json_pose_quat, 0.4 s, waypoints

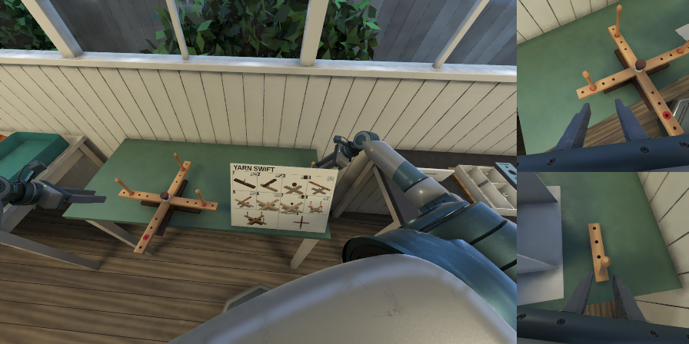R 535 -544 103, 36 35 -87, 71 -71 0, 40. L 697 384 211, 33 -38 -86, -75 -66 0, 50. Base. Head -24 51. Camera 124 -32 804, 57 -25 -78, -41 -91 0
{"right": {"position": [0.535, -0.544, 0.103], "rotation": [0.097, -0.892, -0.370, -0.239], "gripper": 0.040}, "left": {"position": [0.697, 0.384, 0.211], "rotation": [0.108, 0.880, -0.398, 0.237], "gripper": 0.050}, "base": [0.000, 0.000, 0.000], "head": [-0.418, 0.894]}

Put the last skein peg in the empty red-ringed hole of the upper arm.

{"right": {"position": [0.556, -0.522, 0.078]}, "left": {"position": [0.697, 0.385, 0.211]}, "base": [0.000, 0.000, -0.001]}
